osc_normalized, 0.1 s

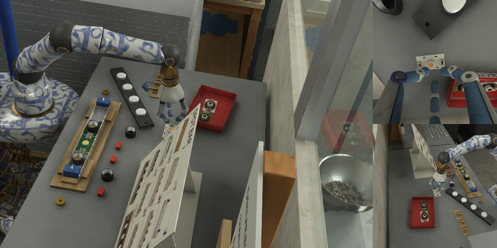R 604 -108 63, 11 -1 -99, 66 75 7, 26, tips 0 -20 146, 18 11 146, -18 11 146. Base. Camera 653 -1353 1110, 0 76 -65, 99 8 10

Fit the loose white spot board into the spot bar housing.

[0.000, 0.002, -0.017, -0.010, 0.044, 0.268, 0.75, 0.000, -0.007, 0.006, 0.000, 0.000, 0.000, 0.000, 0.000, 0.000, 0.000, 0.000, 0.000]
